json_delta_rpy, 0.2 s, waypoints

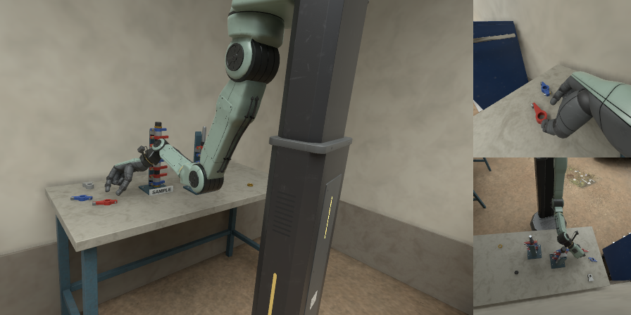R 672 38 794, -9 57 -82, 99 16 0, 24, tips 19 26 148, 20 87 150, 8 52 90, -13 48 80. Base. Camera -320 626 1205, 54 -81 -21, -82 -57 9

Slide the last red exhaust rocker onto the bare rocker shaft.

{"arm": {"position": {"x": -3.0, "y": 19.9, "z": -18.9}, "rotation": {"roll": -0.1, "pitch": -0.3, "yaw": -0.4}, "grip": 0.22, "thumb": {"thumb_x": 0.1, "thumb_y": -0.2, "thumb_z": 0.0}, "index": {"index_x": -0.1, "index_y": 0.0, "index_z": 0.0}, "middle": {"middle_x": 0.0, "middle_y": -0.1, "middle_z": 0.0}, "ring": {"ring_x": 0.0, "ring_y": -0.2, "ring_z": -0.9}}}
